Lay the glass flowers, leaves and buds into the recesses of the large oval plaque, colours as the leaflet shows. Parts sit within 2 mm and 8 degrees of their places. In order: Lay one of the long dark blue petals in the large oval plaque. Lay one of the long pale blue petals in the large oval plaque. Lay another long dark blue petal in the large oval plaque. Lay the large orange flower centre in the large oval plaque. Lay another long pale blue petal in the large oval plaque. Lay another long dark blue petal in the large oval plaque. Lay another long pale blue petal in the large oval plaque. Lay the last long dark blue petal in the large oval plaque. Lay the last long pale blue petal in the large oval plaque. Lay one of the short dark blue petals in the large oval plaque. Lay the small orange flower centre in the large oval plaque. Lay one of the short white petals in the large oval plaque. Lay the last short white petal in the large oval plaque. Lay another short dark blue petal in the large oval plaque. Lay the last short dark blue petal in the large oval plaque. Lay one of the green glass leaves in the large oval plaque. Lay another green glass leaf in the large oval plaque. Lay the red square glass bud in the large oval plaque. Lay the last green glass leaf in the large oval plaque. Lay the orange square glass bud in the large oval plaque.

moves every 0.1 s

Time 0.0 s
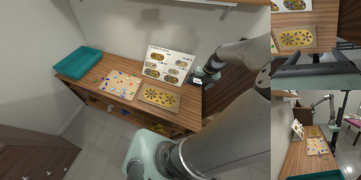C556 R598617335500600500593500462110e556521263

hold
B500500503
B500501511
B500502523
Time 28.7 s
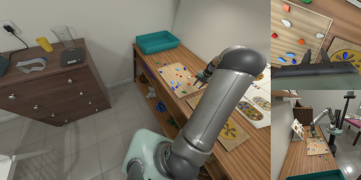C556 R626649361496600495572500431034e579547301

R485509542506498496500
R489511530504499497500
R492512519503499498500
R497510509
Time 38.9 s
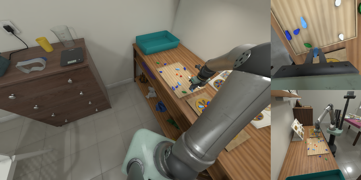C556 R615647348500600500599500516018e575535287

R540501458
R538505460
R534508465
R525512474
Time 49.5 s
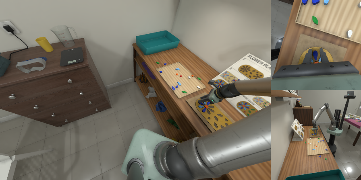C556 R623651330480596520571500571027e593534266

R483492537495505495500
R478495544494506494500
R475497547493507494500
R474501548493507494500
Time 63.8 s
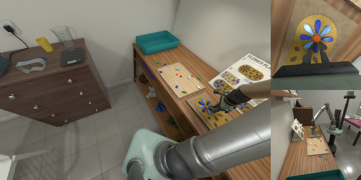C556 R642653311501600500557500582029e590533268

R489485533498494497500
R485488545497492496500
R483491554497491495500
R483493556497491495500
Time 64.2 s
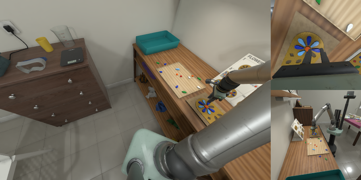C556 R637648326506600497549500587029e586534276

R483495558497490494500
R483497558498490494500
R483498559498490494500
R485499559498491494500
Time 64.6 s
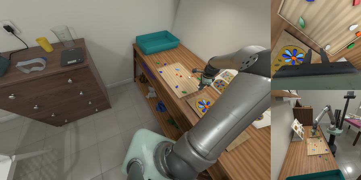C556 R628645355516598494534500594029e583540291

R485501559499491494500
R485501558499491495500
R485502559499491495500
R485504560499491494500
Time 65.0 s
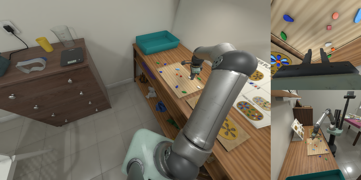C556 R622646382525597494521501598029e580553307

R485505559500491494500
R485506558500491494500
R486508556500491494500
R488511551500492495500
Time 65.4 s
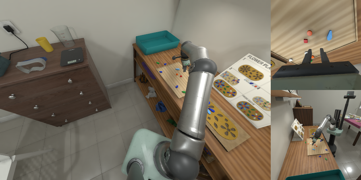C556 R615648407534594497507501600029e574573323

R492513537500495496500
R495514523501497498500
R498511511501498499500
R500507504
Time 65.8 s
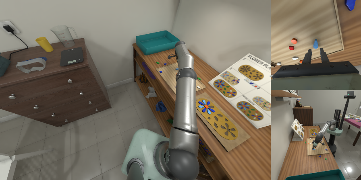C556 R612654419537593499502500600029e571593331

hold
hold
hold
R501505500
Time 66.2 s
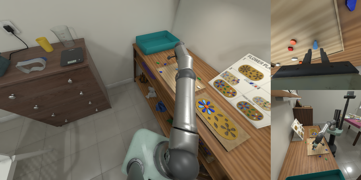C556 R612655419538593499501500600029e571594331

R501510500500499500496
R501508500
R500502500500500500496
hold
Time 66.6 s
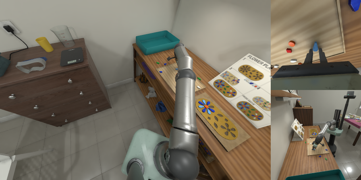C556 R612657419538593500501500600020e571594331

R500501500500500500496
hold
R500500500500500500496
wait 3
R500494500
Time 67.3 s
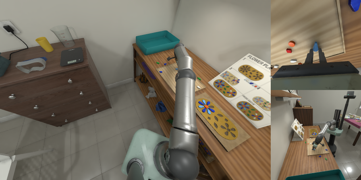C556 R612657419538593500501500600018e571594331

R500487499
R503483492
R506484483
R511485471500499500500
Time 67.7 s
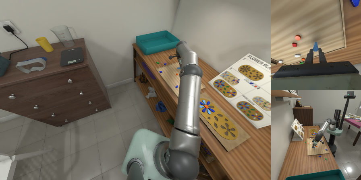C556 R614650414538593500500500600018e572584328

R514487460500498500500
R517489451500498500500
R518491447499498501500
R519494445499498501500
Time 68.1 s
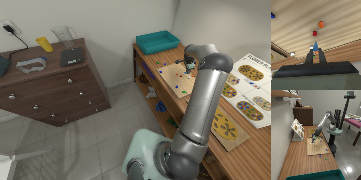C556 R622646392538593502497500600018e576558313

R518495445499498500500
R518497445499498500500
R519498445500498501500
R519498445500498501500
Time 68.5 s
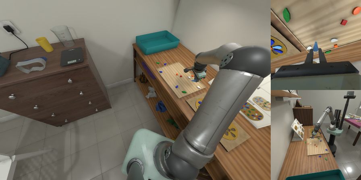C556 R630644368537593503493499600018e578543298

R519499446499498500500
R519501446499498500500
R519502445500498500500
R519502445500498500500
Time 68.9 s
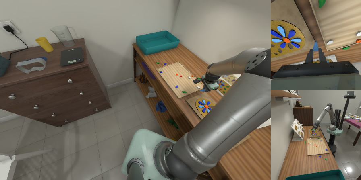C556 R639645343538593504490500599018e579534283

R519504447500498500500
R518507449499498500500
R516509453499498500500
R512512465
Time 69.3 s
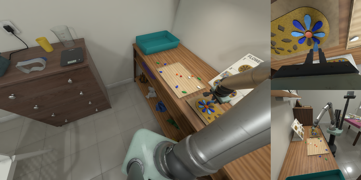C556 R646648322537593505487500599018e580530273

R508514477
R504513489
R501508497
R500504500
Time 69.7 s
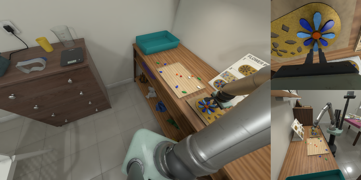C556 R648653318537593505487500599018e582531273

R500503500
hold
hold
hold
R500503501500499500500
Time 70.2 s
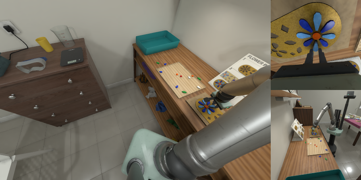C556 R648653318537593505487500599018e582531274

R500505501
R500506500
R500505500
R500503500
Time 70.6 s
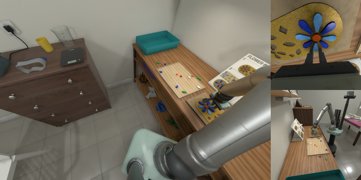C556 R648656318537593505486500599018e583532275

R500502500
hold
hold
R500500500
R500498500
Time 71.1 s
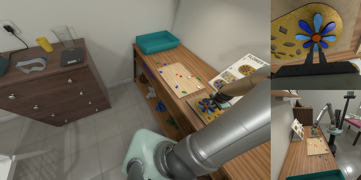C556 R647655318537593505486500599018e583532275

R500497500
R499498500500501500500
R499502499
R500504499
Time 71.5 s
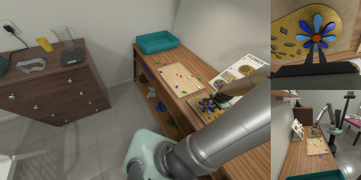C556 R647656317537593505487500599018e583532275

R500503500
hold
hold
R500501500500500500510
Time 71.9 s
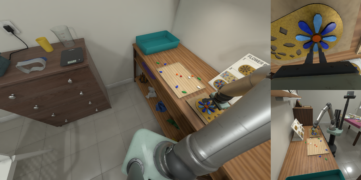C556 R647656317537593505487500599018e583532275

R500501500500500500506
hold
hold
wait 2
R500494500
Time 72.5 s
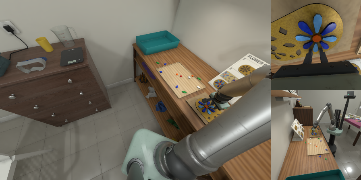C556 R647656317537593504487501599024e583532275

R499488501500500500505
R496485508
R492486517500499499500
R485487531501497498500
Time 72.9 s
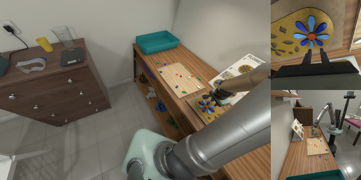C556 R645650323538592505486500599029e580530273

R479489542501496498500
R476491549500495497500
R474493553500494497500
R473495554501494497500
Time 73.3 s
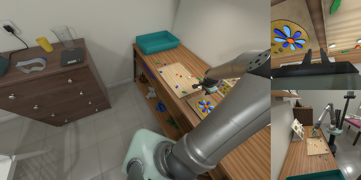C556 R633646345541591509478500598029e576532281

R473497554501495497500
R473497554501495497500
R473498554501495497500e487513528
R473499553501495497500
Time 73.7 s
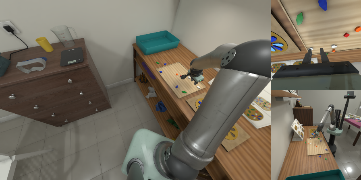C556 R621645369545588513471500596029e571537292

R472499554501495497500
R472500554502495497500
R472501554502494497500
R473501554501494497500
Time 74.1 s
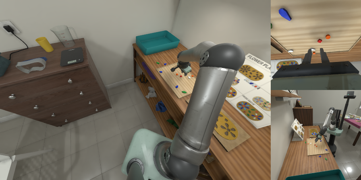C556 R609645393547586519463500593029e567545305

R473502554501495497500
R471503553502495497500
R472504553502495497500
R472505553502495497500
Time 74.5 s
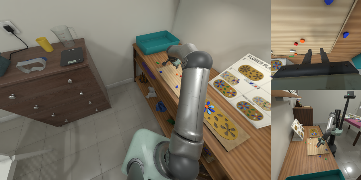C556 R596646417549584524456501590029e562560318

R472507553502495497500
R473508550502495497500
R477510545502495498500
R483512533502496498500
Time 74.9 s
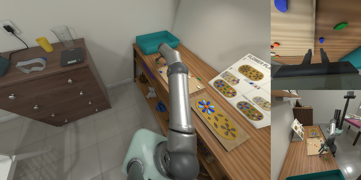C556 R585650438550582529450500587029e555583331

R489513522
R495509511
R499506503
hold
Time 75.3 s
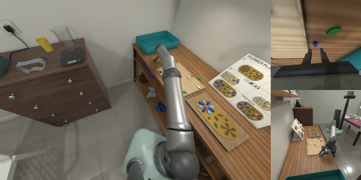C556 R583654442551581530449500586029e553595334

hold
hold
R500502500500501500500
R500505499500502500500
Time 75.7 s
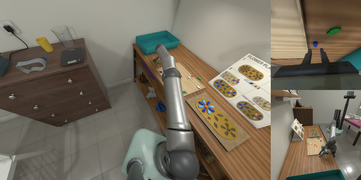C556 R583654442551581530450500586029e553595334

R500511499500502500500
R500514500
R500510501
R500503500
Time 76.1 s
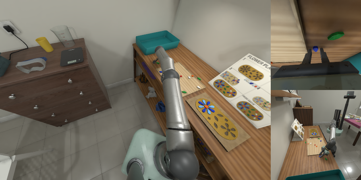C556 R583659441551581529451500587029e552598335

hold
R500500500500500500496
hold
hold
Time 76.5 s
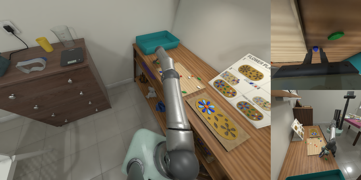C556 R583659441551581529451500587025e552598335

R500500500500500500496
hold
R500500500500500500496
hold
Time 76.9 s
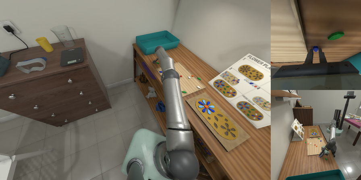C556 R583659441551581529451500587018e552598335

R500500500500500500496
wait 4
R500490500
R501480499
R504480492500501500500
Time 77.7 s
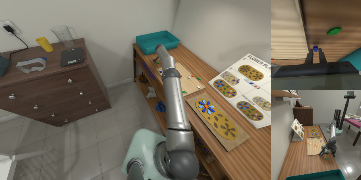C556 R584654441551581529451500587018e552596335

R509485482500503500500
R516487469500506500500
R522489457500509500500
R525491448499510500500
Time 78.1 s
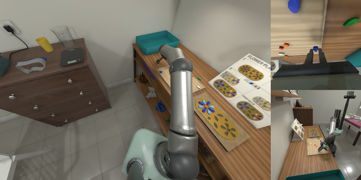C556 R591648426554580524460499592018e555574327

R527492444499511501500
R527494443499511501500
R526495442499511500500
R526496442499511500500
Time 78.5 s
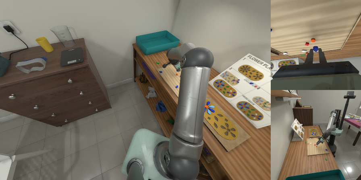C556 R603645400557581515476499597018e558555315

R525497442499511500500
R525498442499511500500
R525498442499511500500
R524498442499511500500
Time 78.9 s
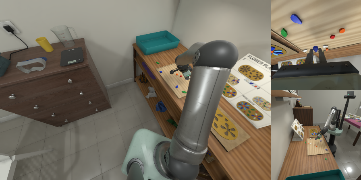C556 R613644377559581506490500600018e559543304

R523498442500511500500
R523499442500512500500
R523500442499512500500
R522500442499511500500
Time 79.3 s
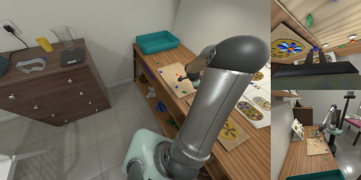C556 R625644348559581495510500600018e560535294

R522500441499511500500
R521501441500511500500
R520502441500511500500
R520501441500511500500
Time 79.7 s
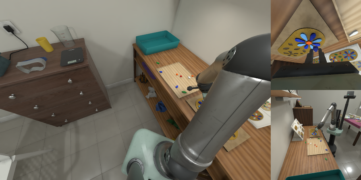C556 R634644322557581485526499597018e563530284

R520502441499511500500
R519504441499512500500
R519505441500512500500
R518507444500511500500
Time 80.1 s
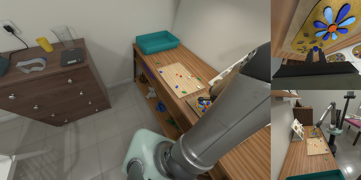C556 R643646296553581475543500590018e566528278

R515509450500509500500
R511511463500507500500
R507512475499505500500
R503510488
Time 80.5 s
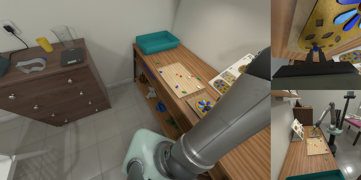C556 R647651281551581470551500586018e570529278

R501507497
R500505500
R500503501
hold
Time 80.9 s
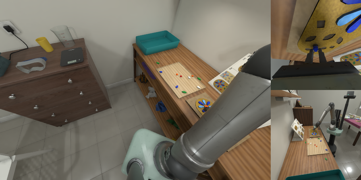C556 R647653281551581470551500586018e571530280

hold
hold
R500503500
R499505500
R499506500
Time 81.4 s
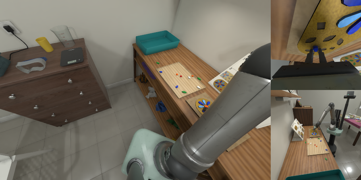C556 R647655281551581470551500586018e571531282

R500505500
hold
R500501500
hold
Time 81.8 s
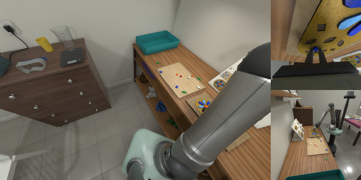C556 R647656281551581470551500586018e572532283

hold
R500500500501500500510
R500500500501500500506
hold
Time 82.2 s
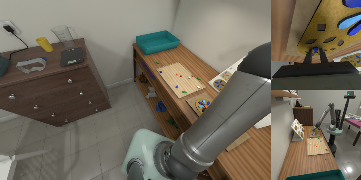C556 R647656281551581470551499586024e572531283

hold
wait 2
R500494500
R499488501500500500505
R497486508500501501500
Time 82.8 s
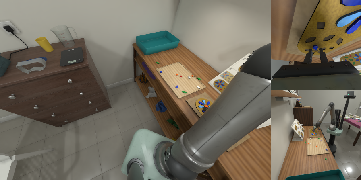C556 R647654281551581470551499586024e571530280

R493486518501502503500
R487487532503503505500
R482489544504503506500
R479492552504504507500
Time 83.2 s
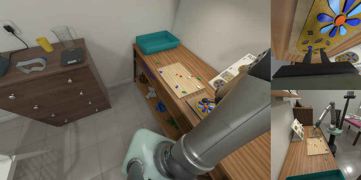C556 R641647294544585472554500584029e569528276

R478494556505504508500
R477497557505504508500
R477498557505504507500
R478499557506504507500
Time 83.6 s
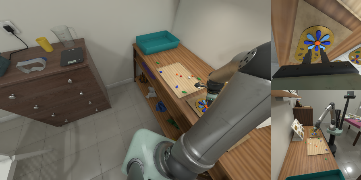C556 R631645319533591475560500580029e570530282

R479500557506504507500
R479501558506504507500
R478501559506504507500
R479502558506504507500
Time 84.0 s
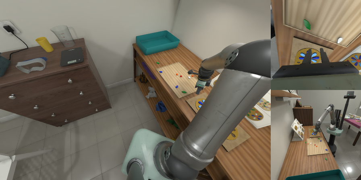C556 R622645342523596481564500577029e572537292

R480503558506504506500
R480504558506504506500
R480505558506504506500
R481506558506504506500
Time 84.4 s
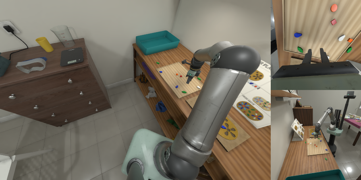C556 R612647371511599489570500572029e575547304

R482507558507504506500
R483509555506504505500
R485512549505503504500
R489514536505502503500
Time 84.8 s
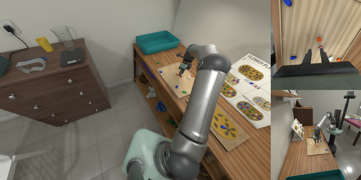C556 R604651395502600497573501568029e576562316

R494514522504502502500
R497510511502501501500
R499506504
R501502500
